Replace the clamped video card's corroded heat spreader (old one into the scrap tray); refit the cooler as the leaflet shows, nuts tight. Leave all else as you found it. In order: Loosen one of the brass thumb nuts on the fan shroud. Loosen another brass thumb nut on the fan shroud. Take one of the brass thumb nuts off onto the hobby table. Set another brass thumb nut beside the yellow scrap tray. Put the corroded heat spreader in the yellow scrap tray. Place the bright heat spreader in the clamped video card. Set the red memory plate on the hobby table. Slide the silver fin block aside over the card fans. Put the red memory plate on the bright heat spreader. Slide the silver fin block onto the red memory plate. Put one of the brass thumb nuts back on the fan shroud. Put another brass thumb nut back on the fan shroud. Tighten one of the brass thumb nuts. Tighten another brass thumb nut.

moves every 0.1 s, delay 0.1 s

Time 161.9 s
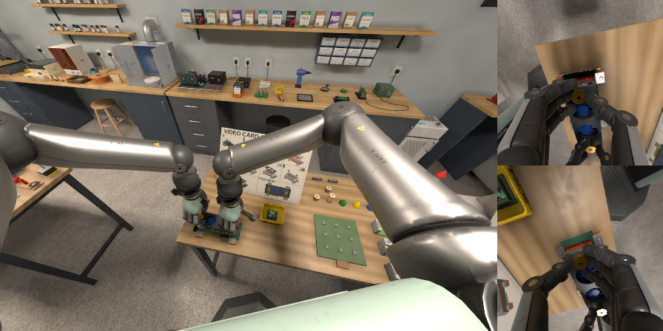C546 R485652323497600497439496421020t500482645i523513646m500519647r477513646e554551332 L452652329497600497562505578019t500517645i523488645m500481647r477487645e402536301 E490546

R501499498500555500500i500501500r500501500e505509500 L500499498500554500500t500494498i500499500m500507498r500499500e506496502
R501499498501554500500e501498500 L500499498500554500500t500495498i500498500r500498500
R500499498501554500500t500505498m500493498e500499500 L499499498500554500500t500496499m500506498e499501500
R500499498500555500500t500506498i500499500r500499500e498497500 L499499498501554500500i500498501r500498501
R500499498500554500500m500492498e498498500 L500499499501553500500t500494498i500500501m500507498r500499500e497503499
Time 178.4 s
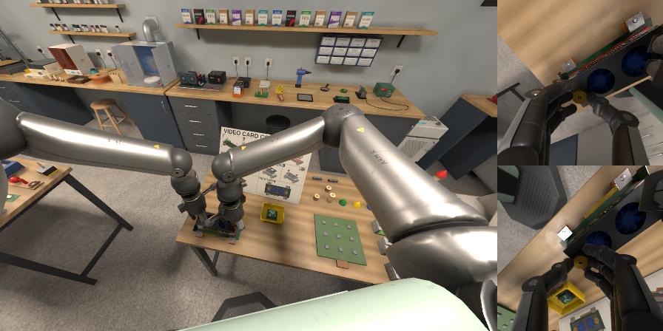C546 R485651323497600503430496571021t500481645i523513645m500519648r477512645e553551332 L451651329496600502570504428021t500520645i523488645m500481647r477489645e404531301 E490546

R500499499500468500500i500502500r500502500 L500500500500467500500t500501500i500499500m500499500r500499500
R501499500500456500500t500499500m500501500 L501499500500456500500t500501500i500498500m500499500r500498500
R501500500500448500500t500497500i500504500m500503500r500504500e500489500 L501499500501448500500t500503500i500496500m500497500r500496500
R501500500500444500500t500494499i500506500m500505499r500507500 L501500499500444500500t500506500i500492501m500496500r500492501
R500499500500445500500i500506501m500503499r500507501e495485499 L501499499500445500500t500505500i500492501r500491501
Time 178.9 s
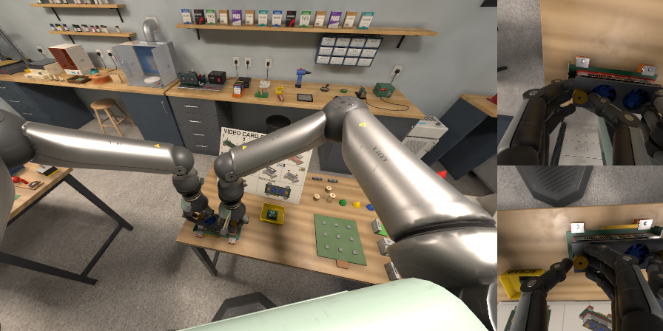C546 R485652323496600500400496496027t500478645i523517645m500522647r477516645e552546332 L452652329495600499600505503027t500523645i523484645m500478647r477485645e401538301 E490546

R500499500499444500500t500497500i500505501m500501499r500506501 L500499499500444501500t500503500m500499500
R500499500500443500500 L500499499500443501500t500500499i500496501
R501499499500444500500e490485497 L500500500500444500500t500499500r500498501e494512498
R500499499500443500500t500501500i500501500 L500499500500444500500
R500499499500443500500i500501500r500501500 L500499499500444500500i500499500
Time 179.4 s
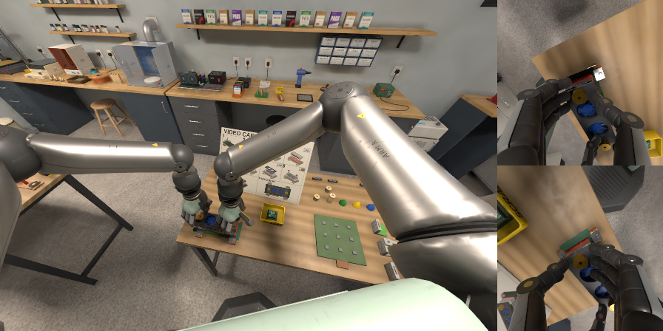C546 R485652323498600497454496411031t500475645i523522646m500523646r477522646e547537331 L452652329497600496546505588031t500525645i523478647m500477647r477478647e398545300 E490546

R500499500500444500500e485485495 L500500499500444500500
R500499499500445500500 L500500499500445500500
R500499499500445500500 L500499499500445501500e495510497
R500499499500444500500e484484493 L500499498500444500500
R501499499500445500500 L500498499500445500500
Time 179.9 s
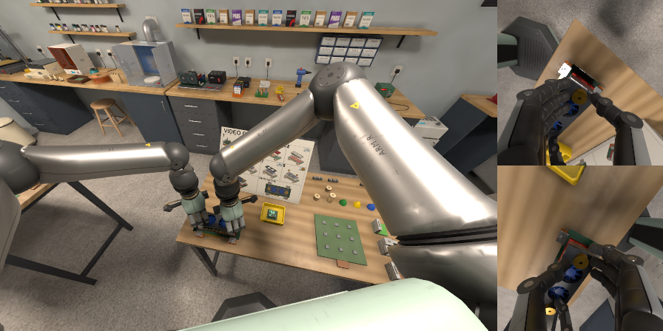C546 R485651323501600497555497417030t500475645i523523646m500523646r477523646e539528327 L452651329501600497446503584030t500525645i523477647m500477647r477477647e393550297 E490546

R500499499500445501500e492494497 L500499499500445500500
R501500498500448500500e499501500 L501500498500447500500e498501499
R501499499500467500500e496497498 L501499499500467500500
R501499499500488500500 L502499500500488500500
hold
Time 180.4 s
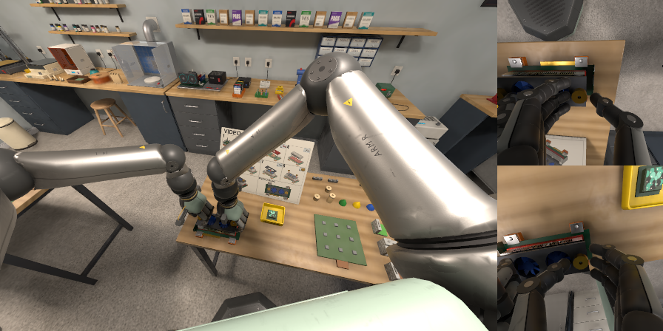C546 R485652323503600499596497473030t500475645i523523646m500523646r477523646e536526326 L452652329503600499404503529030t500525645i523477647m500477647r477477647e392552296 E490546

hold
Rt500501500i500499500m500499500r500499500 L500499499500501500500t500498500i500502500m500503500r500503500
R501500499500501500500t500505500i500495500m500496500r500496500 Lt500495500i500505500m500506500r500506500
L501499499500501501500i500505500
R501499499500501500500t500505500i500495500m500496500r500496500 L501499499500502501500t500495500i500505500m500501500r500504500
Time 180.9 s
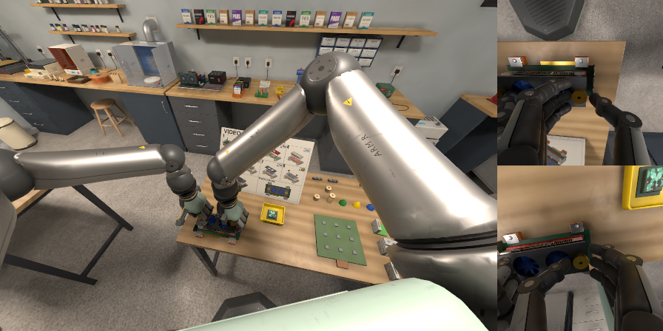C546 R485652323503600499596497472027t500477645i523520646m500521646r477521646e536526326 L452652329503600498404503529025t500522645i523480647m500479647r477481647e391552296 E490546

R501499500500503500500t500504500m500499500r500496500 L501499499500503500500t500498500i500501500m500503499
R501499500500506500500t500505498i500498499m500498499r500498499 L500499499500505500500t500492497i500503499m500506498r500504498
R501499499500513500500t500512495i500495498m500493498r500495498 L500499499500512500500t500485493i500507497m500511496r500508496
R501499499500521500500t500519492i500492497m500489497r500492497 L501499500500521500500t500484493m500511496
R502499499501533500500m500489496 L502499500500534500500i500507498m500513496r500506498
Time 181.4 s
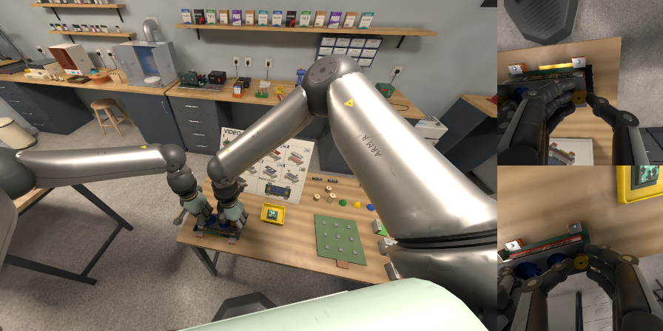C546 R485652323503600498589497454019t500483644i523513645m500520646r477514645e538528327 L452652329502600498412503547019t500516643i523487645m500480647r477489644e393551297 E490546

R502499499501545500500t500517493i500493498m500487496r500494498e512512506 L502498499500546500500t500488496m500514496e508489506
R503500498500551500500t500514494m500485495 L503498498501551500500i500502500
R504500498500553500500t500511496i500498500r500498500 L503498498500553500500t500491497r500501501
R503501497500554500500t500508497i500501501m500488497r500501501e514516506 L502499498500554500500t500492497i500499501m500512497r500500501e511488506
R503502497499555500500t500504499i500503502m500490498r500503502 L502499498500554500500t500493498i500498501m500510497r500498501
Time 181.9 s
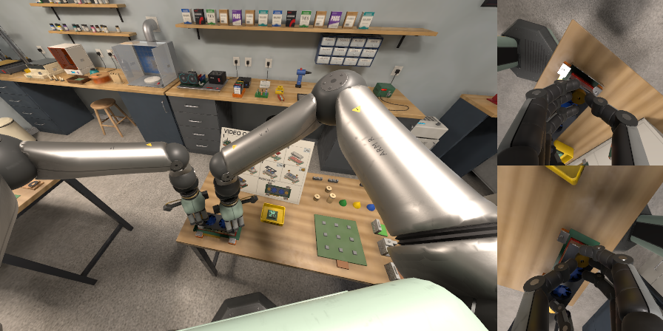C546 R485651324500600497526497403015t500487643i523507643m500520646r477509643e544534329 L452652329500600496475504597018t500516644i523491644m500480647r477492644e396547298 E490546

R504502498499556500500t500500501i500505502m500494499r500505502 L502499498500556500500t500495499i500497501m500509497r500497501
R504503498500555500500i500506502m500497500r500505502e512519504 L505500498500555500500t500497499i500497501m500507498r500497501
R504504497500554499500t500499501i500503501m500496499r500503501e508516503 L506500497500555500500t500498499i500496501m500506498r500497501
R505504496499552499500r500501501e507515502 L503499497500552500500t500499499m500505498r500497501
R504505496499532500500t500498502m500498500 L501499498500532500500i500497501r500497501
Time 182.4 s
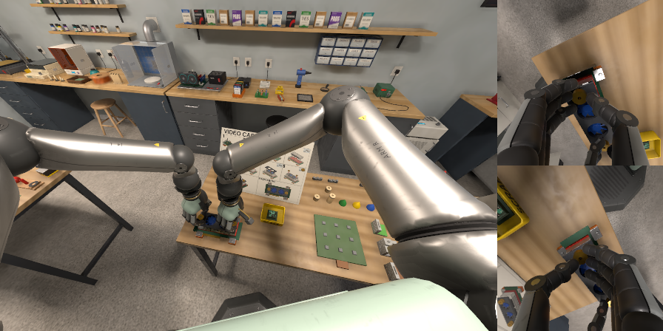C546 R485650324497600499425497434009t500489642i523513646m500516646r477514646e551542332 L452652329496600497576505565021t500519645i523486646m500480647r477488645e401539301 E490546

R503505496499512500500t500496502i500501500m500499500r500501500 Lt500495498i500499500m500508498r500499500
Rr500501500 Lt500491498i500502500m500508498r500502500
Rt500495502m500499500 Lt500489496i500503499m500509497r500503499
R503505496499501500500t500495503i500501501 L500499500500501500500t500494498i500501500m500507498r500501500
R503505496499509500500 L500499499500509500500t500496499i500499500m500506498r500499500
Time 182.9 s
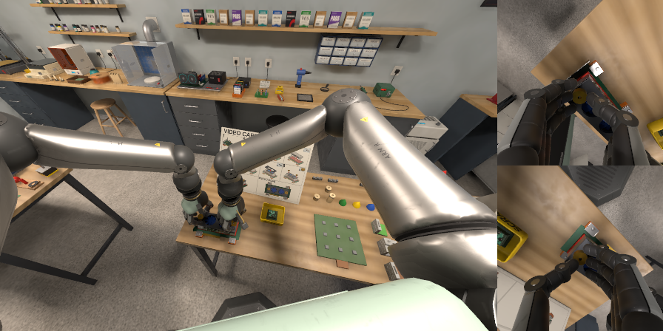C546 R485650324496600499418496443010t500489642i523514646m500516646r477515646e552543332 L452652329496600498582505556019t500518645i523487645m500481647r477489645e402538301 E490546

R503505496499517500500 L500499499500517500500
R503505496499523499500 L501499499500524500500t500497500i500498501r500498501
R503505495499526499500 L501499498500526500500m500505499r500498501e507492502
R502505495499518500500r500501501 L501499498500517500500t500498499
R502505495 Li500499500m500504499
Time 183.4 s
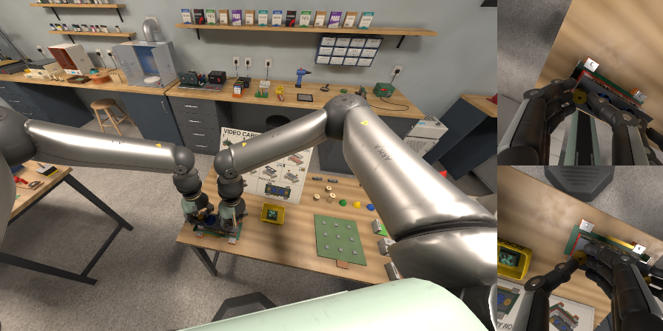C546 R485650324496600500403496477010t500488642i523514647m500516646r477515646e553546332 L452652329495600499597505522020t500519645i523485646m500482647r477487646e404535302 E490546

L500499499500501500500
Rt500495503
hold
Ri500501500m500500501 Lt500497499
Rt500490503i500505500m500504500r500504500 L501499499t500499500m500501500
Rt500483503i500513500m500511500r500512500 Lt500501500m500499500
R502503495t500478503i500517500m500515500r500516500 L501497499i500499500r500499500
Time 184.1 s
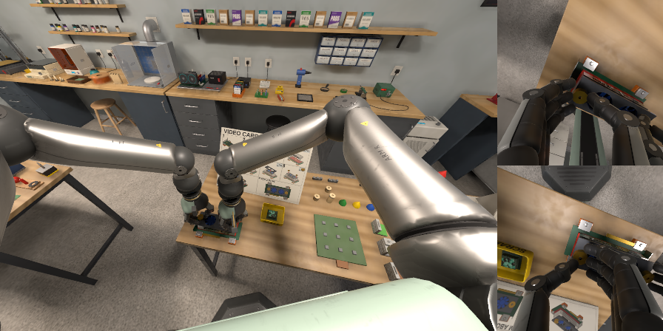C546 R485650324496600500403496478011t500488642i523516647m500517647r477516647e553546332 L452652329495600499598505522021t500520645i523485646m500482647r477487646e404535302 E490546

R502499496t500476503i500514500m500513500r500514500 L501494499t500501500i500498500m500499500r500498500
R501491499t500482501 L501488500t500501500m500499500r500498500
R502482499t500492500 L499481500t500503500i500496500m500497500r500496500
R507474495500503500500t500498500 L493474498500502500500t500507500i500492500m500494500r500490500
R513468492500506499500 L485469497500505499500t500510499i500489500m500491499r500487500
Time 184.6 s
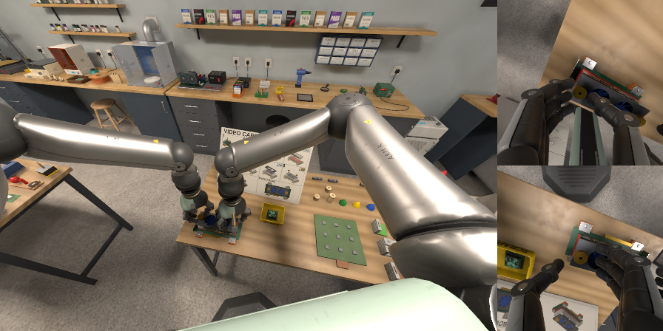C546 R486647323496600499403496478050t500465645i523532647m500532647r477533647e555544332 L451647329495600499598505522024t500521645i523482646m500480647r477485646e403532300 E490546

R524470487500509498500e520476497 L472470498500510499500t500511499i500488500m500490499r500486500
R533475483500512498500e524470494 L463475497500513498500t500509499i500490500m500491499r500489500
R533480484500512498500e525476494 L464480497500512498500t500506500
R526485487500510498500e520486495 L472485498500510499500m500497500e476501481
R518490491500507499500 L481490499500507500500e483506488
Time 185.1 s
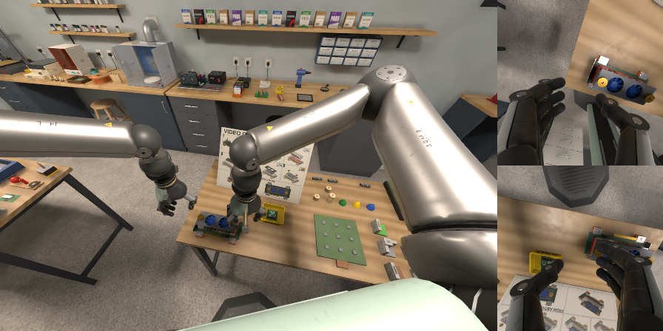C546 R499632317498600500400498495050t500465645i523533647m500533647r477533647e566531330 L437633328498600499600502504048t500533644i523468646m500468646r477468646e389522288 E490546

R512494495500504499500 L488494499500504500500
L495497499
R502499498
hold
hold
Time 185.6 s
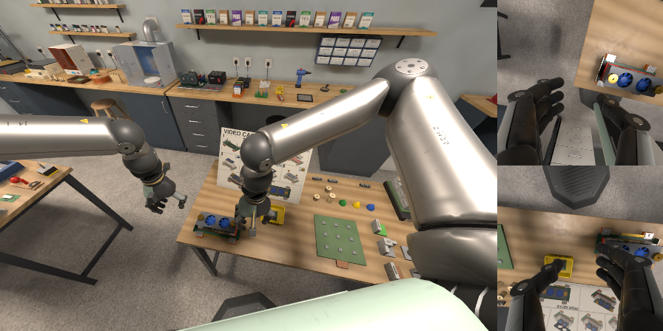C546 R504630314499600500400499502050t500465645i523533647m500533647r477533647e570529329 L431630328499600499600501497050t500535645i523467646m500467646r477467646e384523284 E490546

L500499499
hold
hold
hold
hold
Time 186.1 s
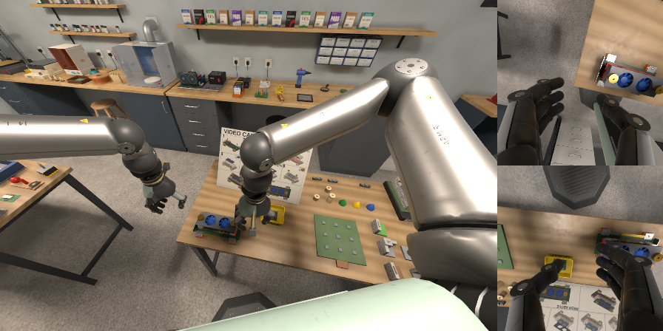C546 R504630314500600500400500502050t500465645i523533647m500533647r477533647e570529329 L430630328499600499600501497050t500535645i523467646m500467646r477467646e384523284 E490546

hold
hold
hold
hold
hold
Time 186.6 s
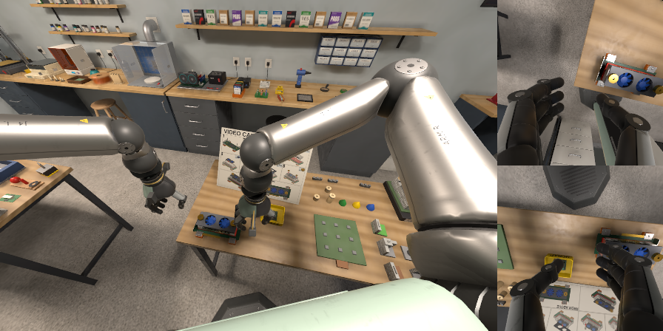C546 R504630314500600500400500502050t500465645i523533647m500533647r477533647e570529329 L430630328499600499600501497050t500535645i523467646m500467646r477467646e384523284 E490546

done
